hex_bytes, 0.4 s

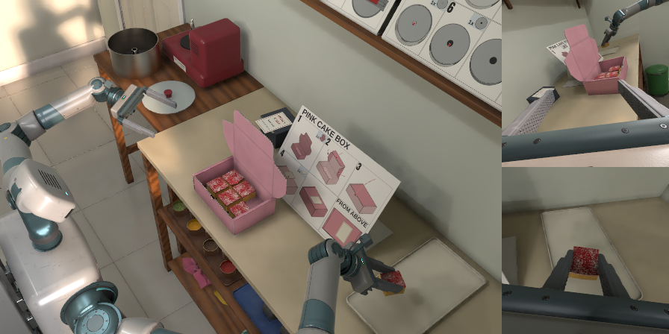R 383 1236 791, 77 62 14, 17 0 -98, 47. L -302 1171 1387, 88 14 -45, -47 22 -86, 128. Base. Camera 2156, 0 71 70, 100 0 0

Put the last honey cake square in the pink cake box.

63649F4DE8EB7F6749A2E7FE7FF7FC800800800000800800800
